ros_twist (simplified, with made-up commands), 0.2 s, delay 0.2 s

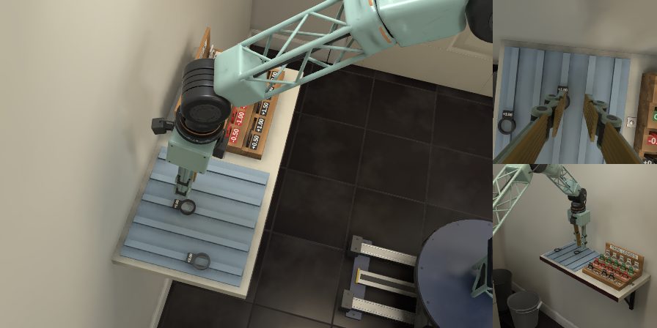R 983 234 73, 13 3 -99, -4 -100 -3, 34. Base. Camera 784 750 1146, 7 -48 -87, -97 -24 6

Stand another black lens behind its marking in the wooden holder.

twist: {linear: {x: 0.035, y: 0.036, z: -0.051}, angular: {x: -0.05, y: 0.34, z: -0.04}}
gripper: {position: 0.034}
cmd_vel: {linear: {x: 0.000, y: 0.000}, angular: {z: 0.00}}
